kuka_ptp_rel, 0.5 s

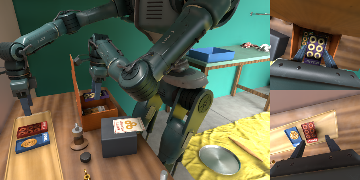R joints 74 17 -93 60 -100 76 -132, 561 -115 95, -1 -1 -100, -7 -100 1, 68. L joints 48 2 -82 104 39 -103 85, 314 -75 114, 17 -1 -98, -12 -99 -1, 57. Torso joints 431. Base. Camera 494 568 413, -46 -79 -40, -87 50 0

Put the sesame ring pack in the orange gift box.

R: PTP_REL {A1 -1.85, A2 -4.49, A3 -0.27, A4 -7.44, A5 -0.18, A6 -1.98, A7 -2.64}
L: GRIP(54.6)
